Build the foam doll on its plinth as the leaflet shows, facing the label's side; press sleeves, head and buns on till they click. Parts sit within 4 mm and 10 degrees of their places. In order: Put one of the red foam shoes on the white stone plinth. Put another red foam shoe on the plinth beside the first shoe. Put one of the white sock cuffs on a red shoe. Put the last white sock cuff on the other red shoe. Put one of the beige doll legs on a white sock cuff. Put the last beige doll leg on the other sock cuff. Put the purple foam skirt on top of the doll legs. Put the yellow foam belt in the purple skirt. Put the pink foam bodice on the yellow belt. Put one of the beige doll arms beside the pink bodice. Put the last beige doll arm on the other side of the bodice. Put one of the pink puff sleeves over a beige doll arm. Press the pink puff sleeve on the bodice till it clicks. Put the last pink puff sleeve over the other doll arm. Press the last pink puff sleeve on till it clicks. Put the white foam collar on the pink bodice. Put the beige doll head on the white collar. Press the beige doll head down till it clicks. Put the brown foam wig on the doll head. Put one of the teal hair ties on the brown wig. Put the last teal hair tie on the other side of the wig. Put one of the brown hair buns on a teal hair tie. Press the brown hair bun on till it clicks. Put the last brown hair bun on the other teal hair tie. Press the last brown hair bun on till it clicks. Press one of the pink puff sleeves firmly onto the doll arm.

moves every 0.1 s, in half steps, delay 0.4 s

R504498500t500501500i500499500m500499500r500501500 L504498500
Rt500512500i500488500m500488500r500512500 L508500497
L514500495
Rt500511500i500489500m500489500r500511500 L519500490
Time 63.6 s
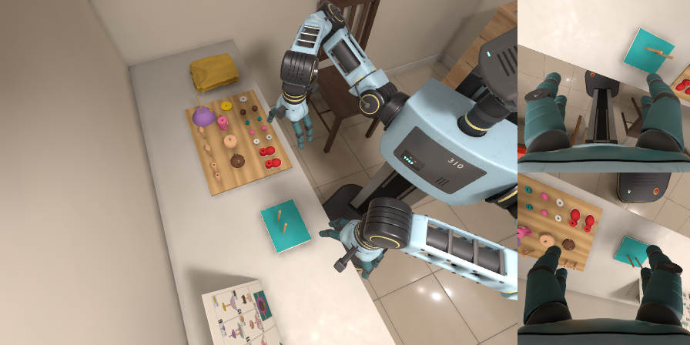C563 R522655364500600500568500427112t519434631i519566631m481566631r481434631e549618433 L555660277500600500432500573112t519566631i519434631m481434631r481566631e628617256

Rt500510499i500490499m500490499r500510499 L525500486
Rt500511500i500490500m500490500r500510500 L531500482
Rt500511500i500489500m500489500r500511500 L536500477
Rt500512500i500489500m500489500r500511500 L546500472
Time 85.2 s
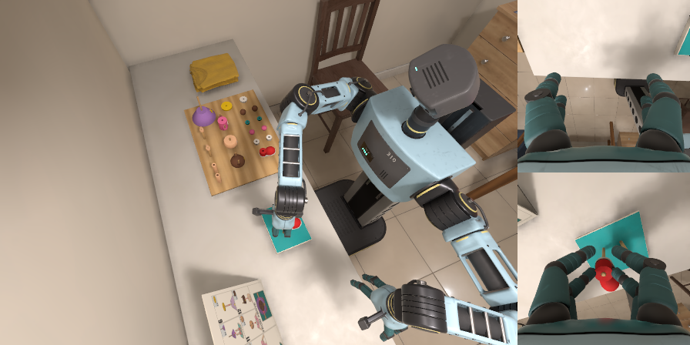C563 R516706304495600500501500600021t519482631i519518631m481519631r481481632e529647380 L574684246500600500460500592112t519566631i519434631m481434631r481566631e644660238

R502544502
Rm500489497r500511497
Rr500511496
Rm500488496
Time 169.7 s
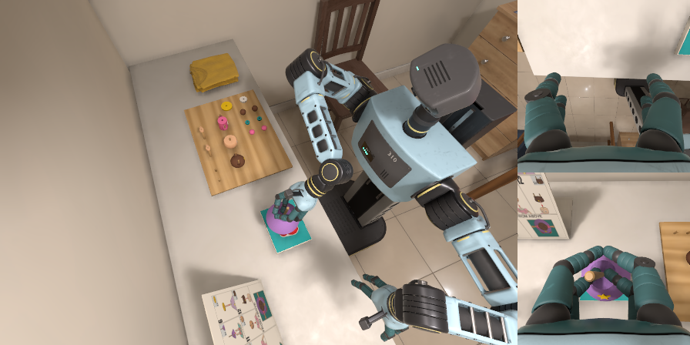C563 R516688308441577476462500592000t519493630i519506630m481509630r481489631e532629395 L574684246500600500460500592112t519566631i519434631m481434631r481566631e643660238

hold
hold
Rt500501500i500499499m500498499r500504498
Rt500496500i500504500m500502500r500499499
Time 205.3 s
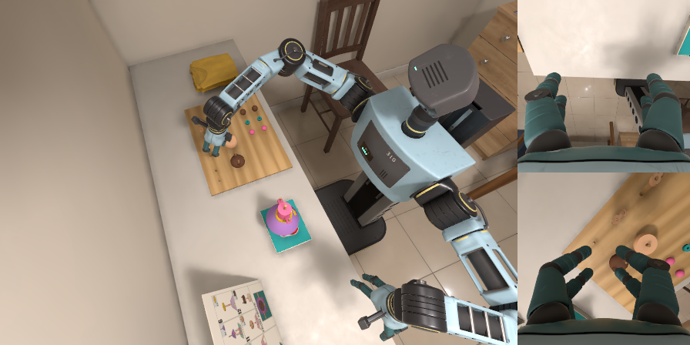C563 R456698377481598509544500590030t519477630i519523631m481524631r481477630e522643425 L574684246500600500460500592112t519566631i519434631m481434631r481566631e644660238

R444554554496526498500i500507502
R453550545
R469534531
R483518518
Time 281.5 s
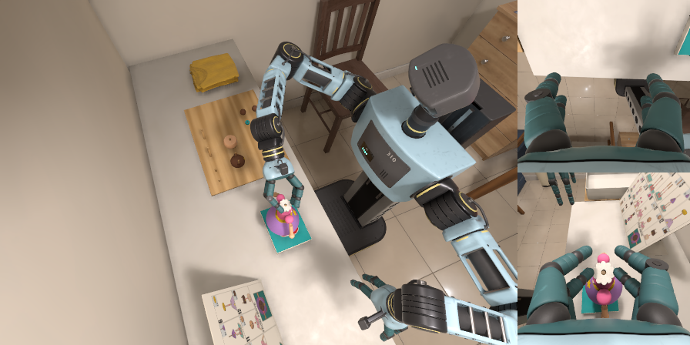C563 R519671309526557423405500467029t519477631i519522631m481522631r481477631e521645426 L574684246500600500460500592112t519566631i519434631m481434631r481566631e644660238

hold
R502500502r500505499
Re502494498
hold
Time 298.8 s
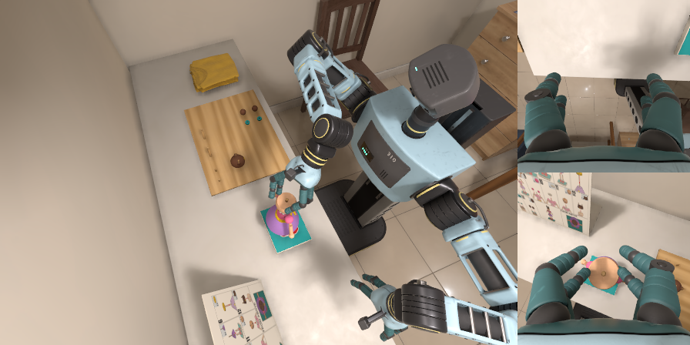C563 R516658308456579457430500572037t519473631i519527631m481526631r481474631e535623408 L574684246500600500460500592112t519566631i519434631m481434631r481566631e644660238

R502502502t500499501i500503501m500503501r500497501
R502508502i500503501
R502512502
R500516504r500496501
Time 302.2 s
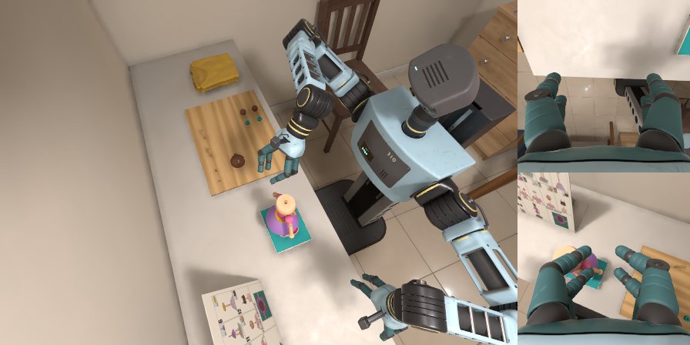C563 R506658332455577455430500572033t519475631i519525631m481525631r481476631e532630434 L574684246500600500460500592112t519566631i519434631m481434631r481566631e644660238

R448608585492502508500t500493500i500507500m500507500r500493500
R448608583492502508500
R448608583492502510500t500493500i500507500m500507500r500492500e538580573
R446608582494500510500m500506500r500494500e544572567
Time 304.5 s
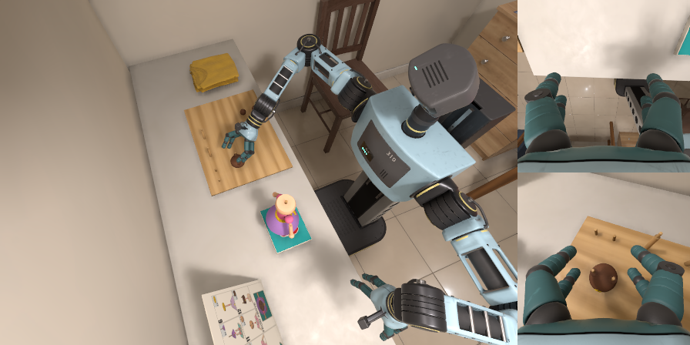C563 R473715380445564447431500572073t519456631i519544631m481545631r481455631e547669471 L574684246500600500460500592112t519566631i519434631m481434631r481566631e644660238

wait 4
R502514500500498500500
R502530500
R502544500
R502548500500498500500
R504548500
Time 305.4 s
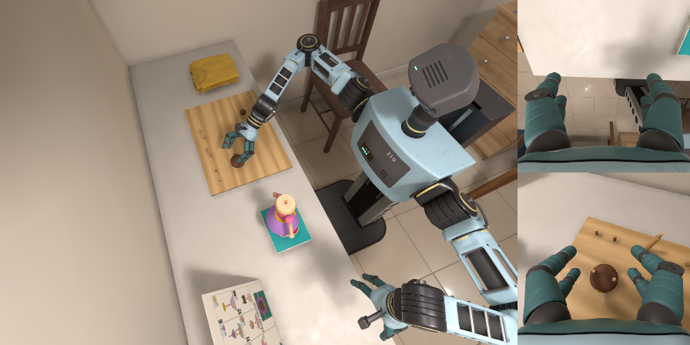C563 R473715379445564447431500572073t519456631i519544631m481545631r481455631e547669471 L574684246500600500460500592112t519566631i519434631m481434631r481566631e644660238

R504548500500498500500
R502542500
R502534502
hold
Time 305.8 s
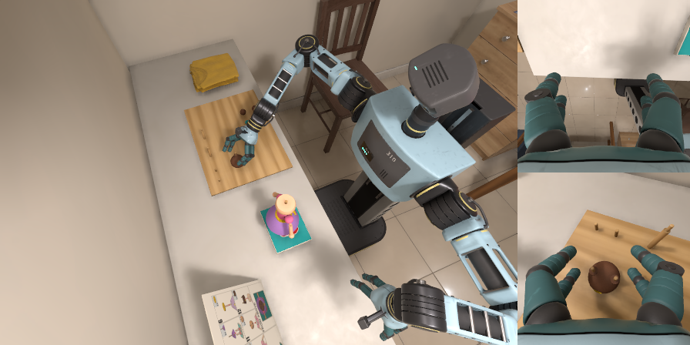C563 R473723379446564446430500571073t519456631i519544631m481545631r481455631e546669470 L574684246500600500460500592112t519566631i519434631m481434631r481566631e644660238

hold
R502502500
Rt500505500i500494500m500493500r500506500
Rt500501500i500498500m500497500r500502500
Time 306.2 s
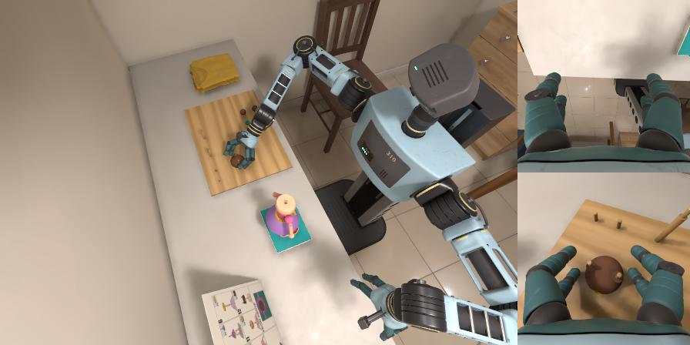C563 R473728379446564446429500571073t519456631i519544631m481545631r481455631e544670469 L574684246500600500460500592112t519566631i519434631m481434631r481566631e644660238

Rt500505500i500492500m500491500r500508500
Rt500507500i500489500m500487500r500512500
hold
Rt500507499i500490499m500488499r500512499
Rt500508499i500491499m500488499r500512499
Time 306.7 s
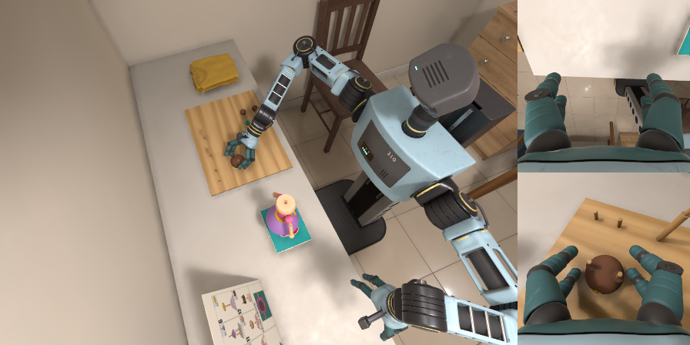C563 R473728379446564446429500571068t519458631i519542631m481543631r481457631e544670469 L574684246500600500460500592112t519566631i519434631m481434631r481566631e644660238

Rt500508499i500492498m500487498r500513498
Rt500499500i500504500m500498500r500503500
hold
Rr500503500
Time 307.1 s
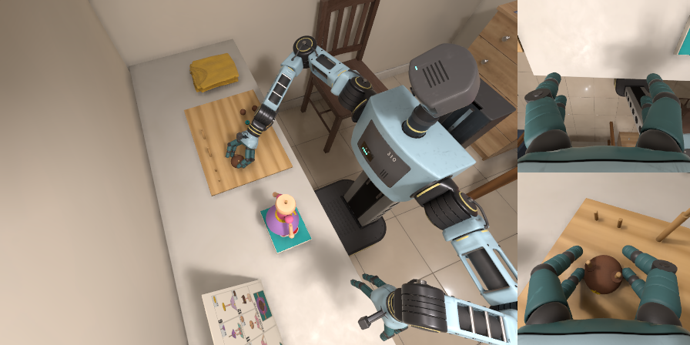C563 R473728379446564446429500571048t519466631i519531631m481535631r481464631e544670469 L574684246500600500460500592112t519566631i519434631m481434631r481566631e643660238

hold
Rr500504500
Rm500498500
hold
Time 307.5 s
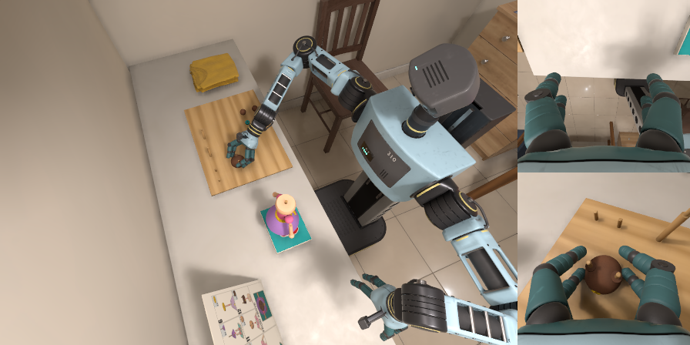C563 R473728379446564446429500571047t519467631i519531630m481535631r481465631e544670469 L574684246500600500460500592112t519566631i519434631m481434631r481566631e643660238

R502492502m500497500r500505500
R502476502
R502446498
R506412492m500496501
R513390478r500504500
R521382459r500504500
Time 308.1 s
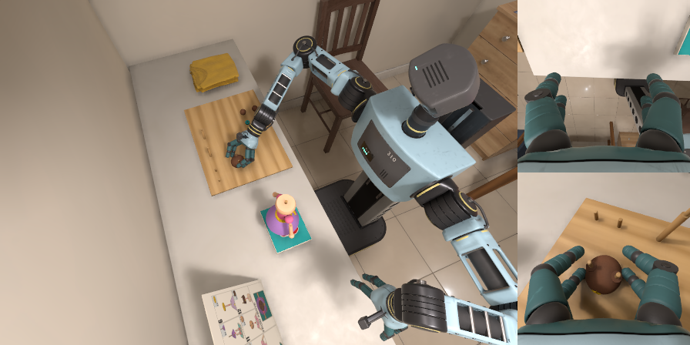C563 R473728379446565446429500571050t519466631i519533631m481535631r481466631e545670470 L574684246500600500460500592112t519566631i519434631m481434631r481566631e643660238

R530384441m500495500
R536386427m500495499
R540388421
R542390419m500495499e455442453
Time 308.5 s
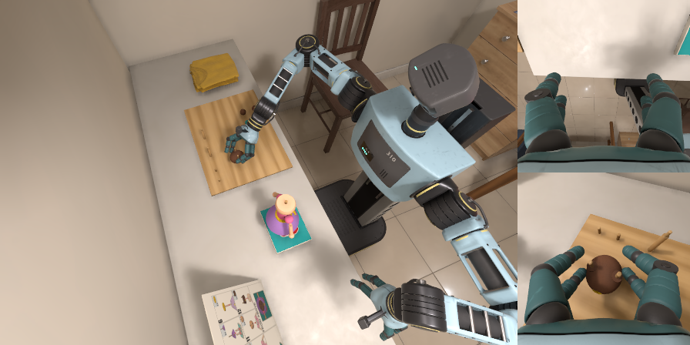C563 R475713377446564446430500571050t519466631i519533631m481535632r481466631e546668470 L574684246500600500460500592112t519566631i519434631m481434631r481566631e644660238

R544390417m500495499
R544390417
R542390417m500495499r500505499
R542390417
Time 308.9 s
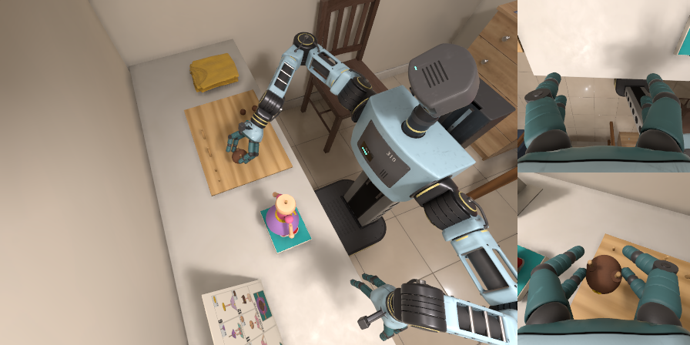C563 R480695365446565446429500571050t519466631i519533631m481534632r481466631e539662465 L574684246500600500460500592112t519566631i519434631m481434631r481566631e644660238

R544392415e474422423
R544394415
R547400411
R547410407498502500500
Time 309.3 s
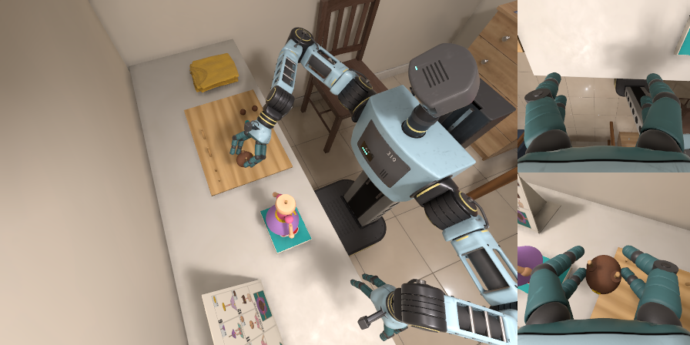C563 R487678351446565446430500571050t519466631i519533631m481533631r481466631e533651455 L574684246500600500460500592112t519566631i519434631m481434631r481566631e644660238

R549426399m500496499r500504499
R551446393
R551466389
R551484389e503458392
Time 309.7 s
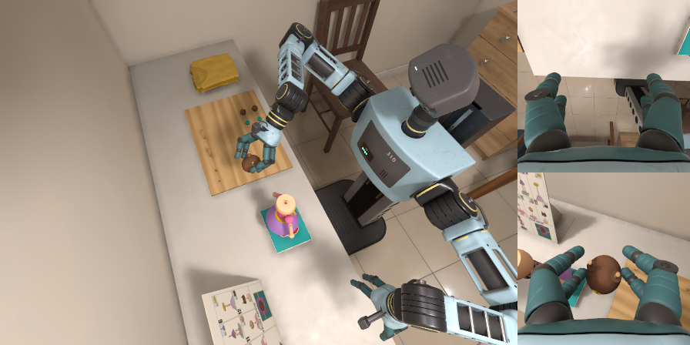C563 R493661337446565447430500571050t519466631i519533631m481533631r481467631e530639442 L574684246500600500460500592112t519566631i519434631m481434631r481566631e644660238

R549496391e509466392
R547502393e513472394
R543506405
R534506425r500503500
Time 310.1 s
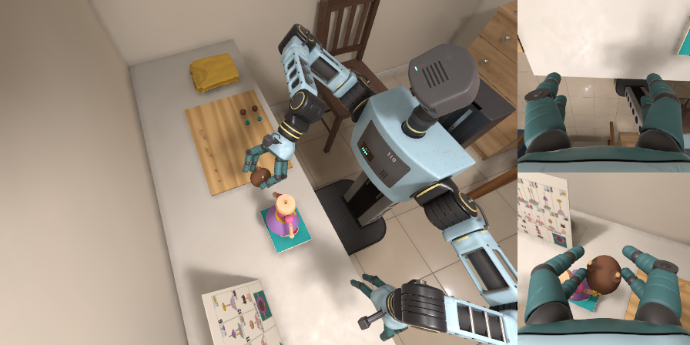C563 R501655319446565447430500572050t519466631i519533631m481533631r481467631e529630424 L574684246500600500460500592112t519566631i519434631m481434631r481566631e644660238

R523504453
R513502476
Rm500497500
hold
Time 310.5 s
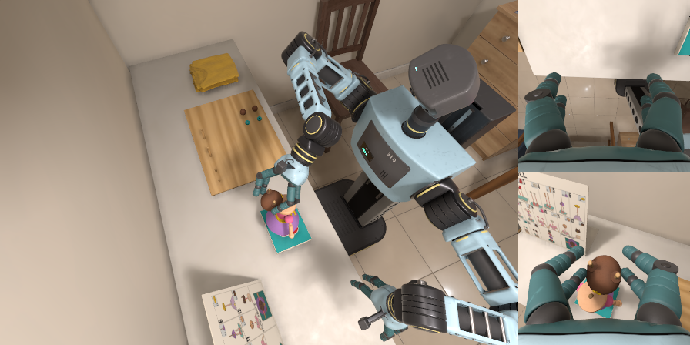C563 R508655303445565447430500572050t519466631i519533631m481533631r481467631e531626409 L574684246500600500460500592112t519566631i519434631m481434631r481566631e644660238

hold
Rr500503500
hold
hold
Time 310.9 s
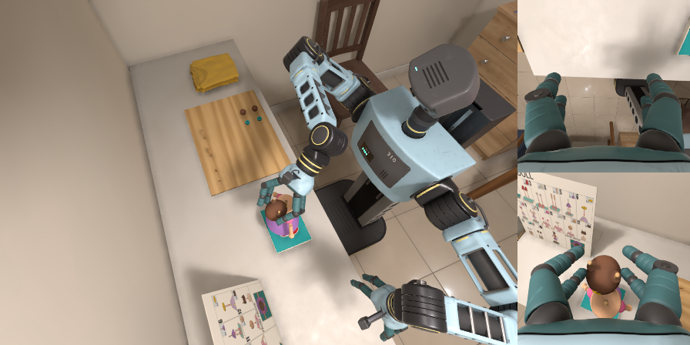C563 R509656300445565447430500572050t519466631i519533631m481533631r481467631e532626405 L574684246500600500460500592112t519566631i519434631m481434631r481566631e644660238

R500498506
hold
R500498506r500503500
hold
Rm500498500
hold
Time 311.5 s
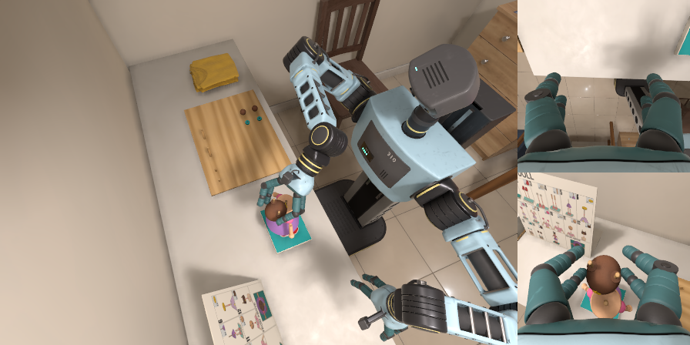C563 R509656300445564446430500572050t519466631i519533631m481533631r481467631e532626406 L574684246500600500460500592112t519566631i519434631m481434631r481566631e644660238

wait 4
R510500512r500502500
R519502521
R531504535502498502500
R539506543
R539506541
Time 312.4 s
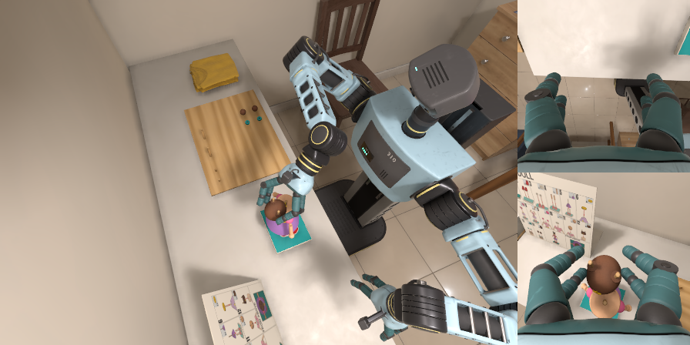C563 R509656300445564446430500572050t519466631i519533631m481534631r481467631e532626406 L574684246500600500460500592112t519566631i519434631m481434631r481566631e644660238

R531506533
R519510521
R510514512500500498500
R504518506
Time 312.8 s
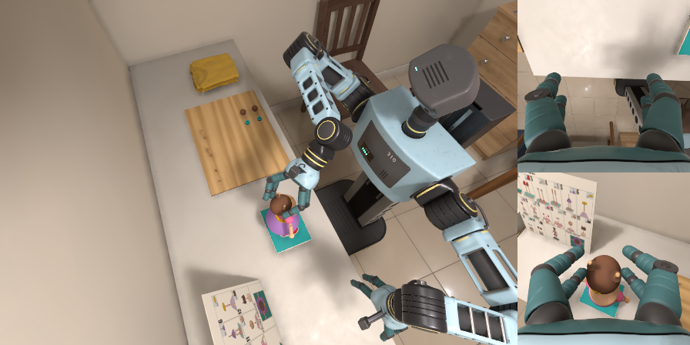C563 R514656306445564446430499571050t519466631i519533631m481534631r481466631e532625411 L574684246500600500460500592112t519566631i519434631m481434631r481566631e644660238

R502522504
R502524504r500502499
R502522504
hold
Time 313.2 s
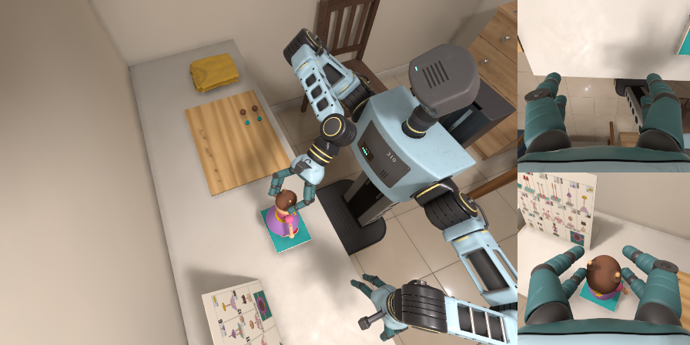C563 R517658308445564446430499571050t519466631i519533631m481534631r481466631e532625413 L574684246500600500460500592112t519566631i519434631m481434631r481566631e644660238

R502508502
hold
hold
hold
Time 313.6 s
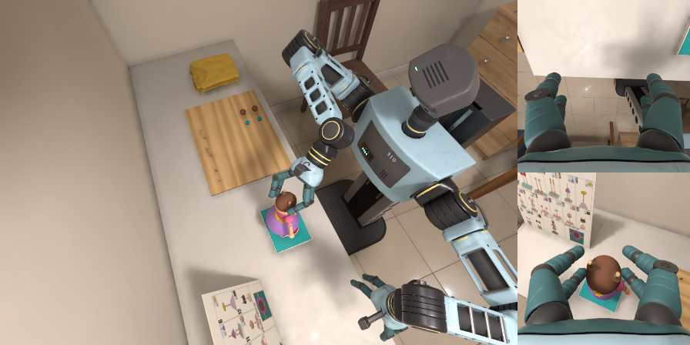C563 R517662308446565446429500571050t519466631i519533631m481534631r481466631e531626413 L574684246500600500460500592112t519566631i519434631m481434631r481566631e644660238

Rt500494500i500507500m500504500r500496500
Rt500490500i500511500m500510500r500490500
Rm500512500r500488500
Rm500508500r500492500
hold
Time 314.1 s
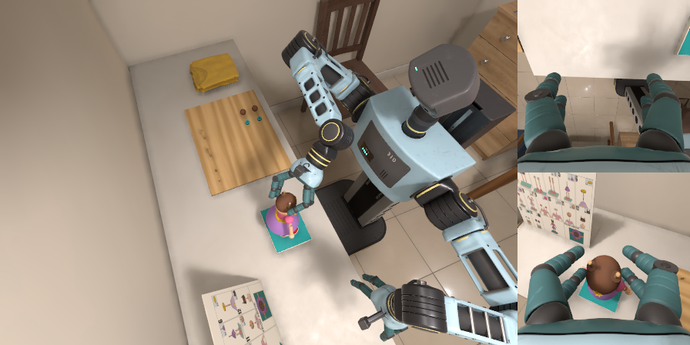C563 R517662308446565446430500571052t519465631i519534631m481534631r481466631e531626413 L574684246500600500460500592112t519566631i519434631m481434631r481566631e644660238

hold
R502496504
R502480504
R500456504
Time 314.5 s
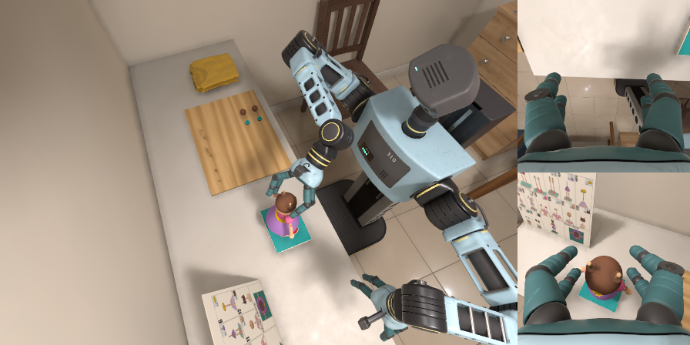C563 R517662308446565446429500571071t519457631i519543631m481544631r481456631e531626413 L574684246500600500460500592112t519566631i519434631m481434631r481566631e644660238

R498424510
R493404524e517480519
R478418559e511490552
R465448595m500499500r500501500
R452482623
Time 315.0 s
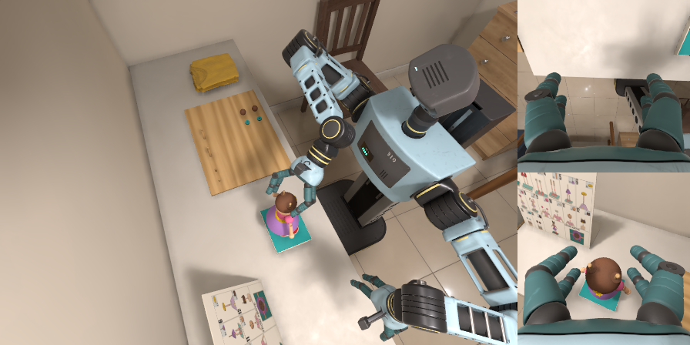C563 R517655309446565446429500571071t519457631i519544631m481544631r481456631e532625413 L574684246500600500460500592112t519566631i519434631m481434631r481566631e644660238

R450508635498502502500t500502500i500498500r500502500
R452528637498506502500m500498500
R456544635498508504500t500503500i500496500m500496500r500504500
R460560631498510504500t500504500i500494500m500494500r500506500e519572619
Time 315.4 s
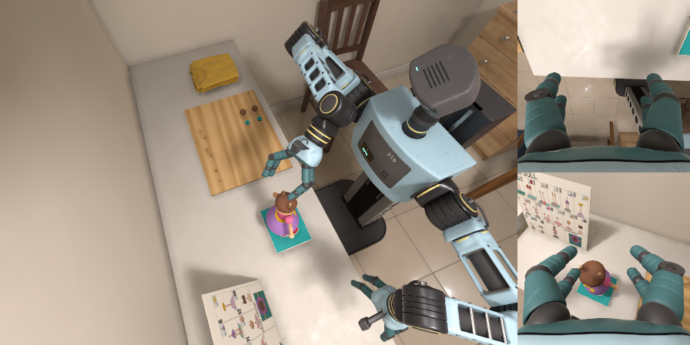C563 R511647323446564446429500571071t519457631i519544631m481544631r481456631e533626425 L574684246500600500460500592112t519566631i519434631m481434631r481566631e644660238

R462572627498512504500t500504500i500495500m500496500
R464580623498514504500t500504500i500495500m500496500r500505500
R463582619496514504500t500507500i500491500m500492500r500509500
R459584617496514504500t500502500i500498500m500498500r500502500
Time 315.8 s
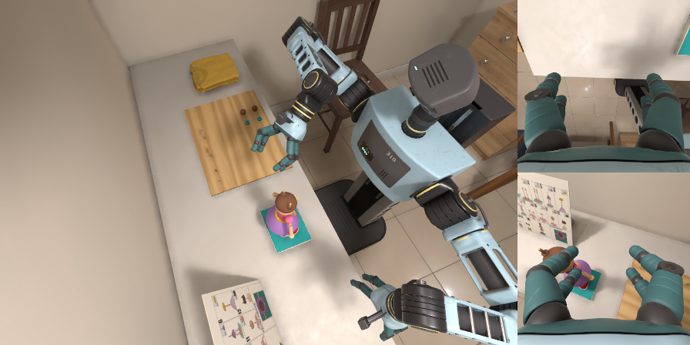C563 R505652341443562446431500573065t519460631i519540631m481541631r481459631e533636445 L574684246500600500460500592112t519566631i519434631m481434631r481566631e644660238

R457584619496514506500t500505500i500492500m500492499r500508500
R455584621498514506500t500502500i500498500m500497500r500503500
R454582625498514506500t500505500i500492499m500492499r500508499
R454582627498514506500t500502500i500498500m500498500r500502500
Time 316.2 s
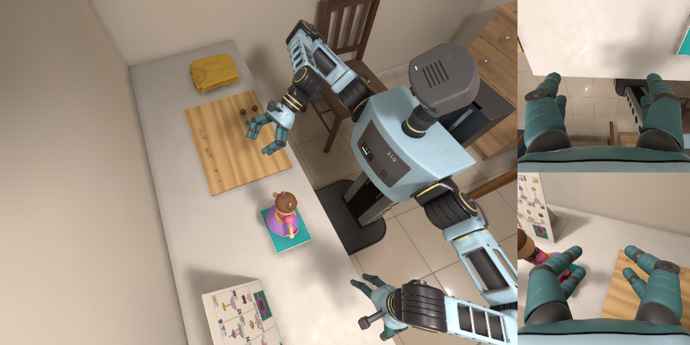C563 R497666362437559449437500578052t519465631i519534631m481535631r481466631e539651462 L574684246500600500460500592112t519566631i519434631m481434631r481566631e644660238

R458582629496516506500t500505500i500492499m500493499r500507499e613604551
R464582631496516506500t500501500i500499500m500498500r500501500
R472582631496514506500t500504499i500494499m500493499r500506499
R480582629498514506500t500501500i500500501m500499500r500501500
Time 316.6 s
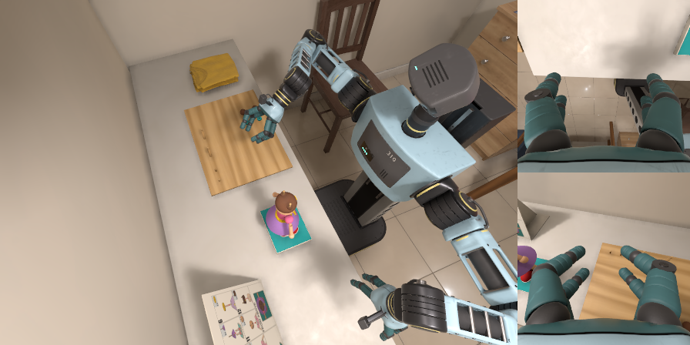C563 R490678379432556452442500582043t519469631i519528630m481529631r481472630e553668475 L574684246500600500460500592112t519566631i519434631m481434631r481566631e644660238

R486582630498514506500t500504499i500494499m500495499r500506499e626562504
R492582624498514506500t500504501i500499501m500499501r500501501e620550495
R497584618498514506500t500501500i500498500m500498500e608542487
R497588604498512506500t500503500i500494499m500494499r500506499
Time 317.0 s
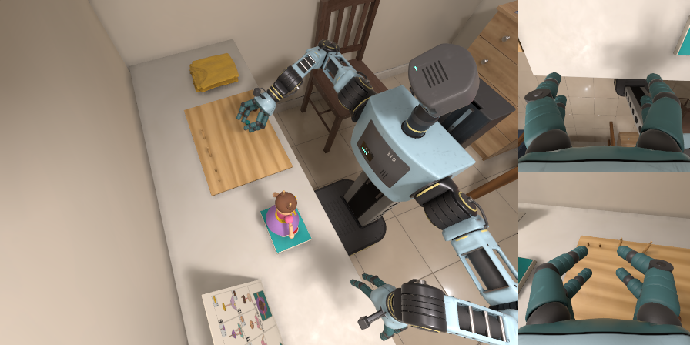C563 R485691400427552456449500586036t519472630i519524630m481525630r481476630e573683480 L574684246500600500460500592112t519566631i519434631m481434631r481566631e643660238

R497592594498510504500t500501500i500499500m500499500r500501500
R498594578t500504500i500495499m500495499r500506499
R498592566500506502500t500500501i500500501m500500501r500500501e532480501
R501580550t500503499i500495499m500495499r500505499e516474504
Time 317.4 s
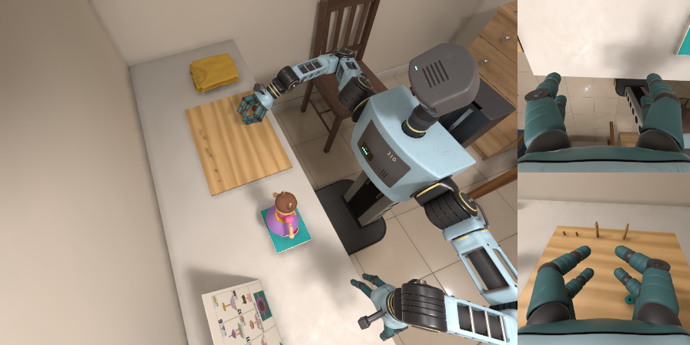C563 R483704419422549460455500589031t519475630i519522630m481523630r481478631e591690479 L574684246500600500460500592112t519566631i519434631m481434631r481566631e643660238

R501562536t500500501i500504501m500503501r500496501e506480504
R501538522
Rt500499501
hold
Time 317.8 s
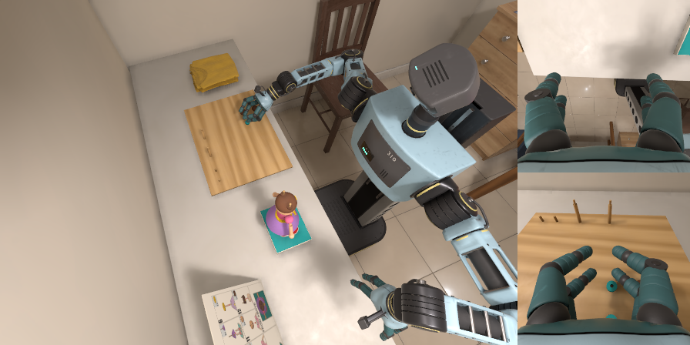C563 R482719430420547463457500590025t519477631i519519630m481519630r481481630e597688478 L574684246500600500460500592112t519566631i519434631m481434631r481566631e643660238

hold
hold
hold
hold
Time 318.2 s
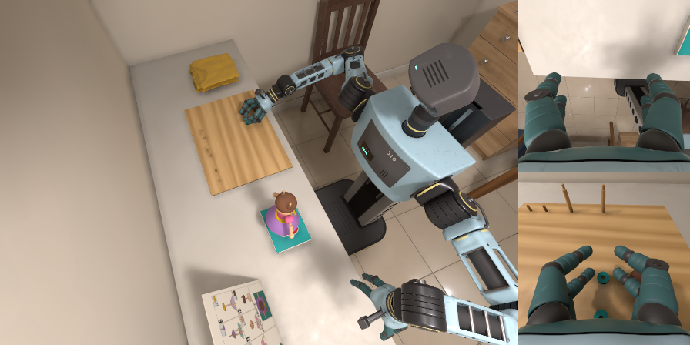C563 R482724433420547463458500591029t519477631i519522631m481522631r481478631e598687479 L574684246500600500460500592112t519566631i519434631m481434631r481566631e643660238

R502498498
hold
hold
R502500498
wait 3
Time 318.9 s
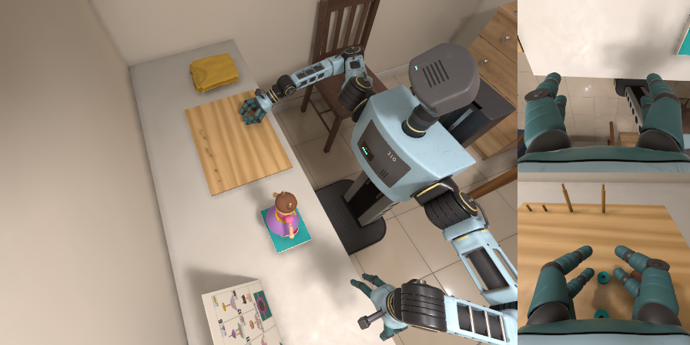C563 R482724432420548463458500591029t519477631i519523631m481522631r481478631e597687479 L574684246500600500460500592112t519566631i519434631m481434631r481566631e643660238

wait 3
R502510502
R504520502
R504526502
R502524502
R502516500
hold
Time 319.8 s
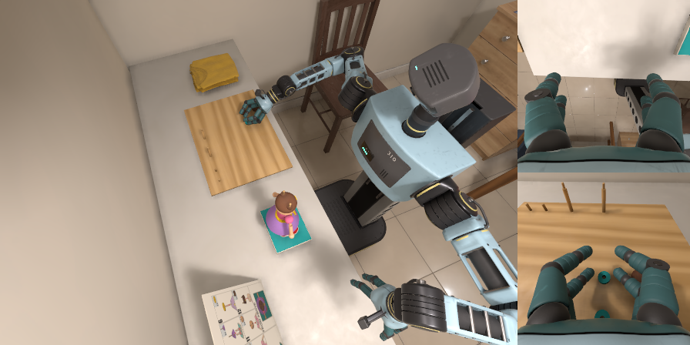C563 R482725432420548463458500591029t519477631i519523631m481522631r481478631e597687479 L574684246500600500460500592112t519566631i519434631m481434631r481566631e643660238

hold
Rt500506499i500496500m500496500r500505500
hold
Rt500506500i500495500m500496500
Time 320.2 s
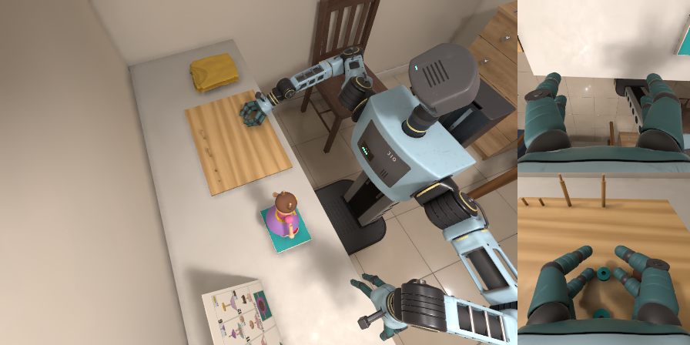C563 R482728432420547463458500591029t519477631i519523631m481522631r481478631e597688479 L574684246500600500460500592112t519566631i519434631m481434631r481566631e643660238

Rt500501500i500498500m500499500r500501500
Rt500502500i500496499m500496499r500504499
Rt500502499i500496499m500496499r500505499
Rm500496499
